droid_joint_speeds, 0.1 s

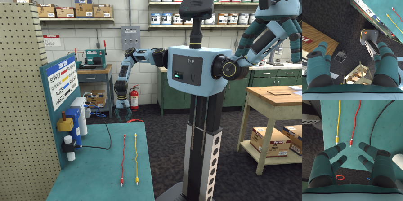R joints 69 91 -103 129 66 -63 67, 303 -341 166, 1 0 -100, 92 -38 1, 28, tips 18 -23 131, 19 22 131, -19 22 131, -19 -22 131. L joints 8 140 5 78 -41 109 -94, 348 450 659, 0 0 -100, 0 -100 0, 112, tips 19 66 131, 19 -66 131, -19 -66 131, -19 66 131. Torso joints 858. Base. Camera 896 636 724, -61 -71 -36, -76 65 0

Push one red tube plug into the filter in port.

[-0.18, -0.44, -0.33, -0.52, -0.30, 0.46, 0.65, 0.75, 0.000, 0.000, 0.000, 0.000, 0.000, 0.000, 0.000, 0.000, 0.000, 0.000, 0.000, 0.000, 0.02, 0.00, -0.01, 0.01, 0.00, 0.01, 0.00, 0.00, 0.000, 0.000, 0.000, 0.000, 0.000, 0.000, 0.000, 0.000, 0.000, 0.000, 0.000, 0.000, -0.001, 0.000, 0.000, 0.00]
